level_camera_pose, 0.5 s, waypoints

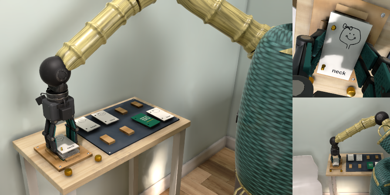R -255 510 803, -1 100 0, 71 1 71, 59. Camera 551, 1 40 92, 100 -3 0
R436627451499600500571501571059

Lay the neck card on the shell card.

R436629451499600500570501572050
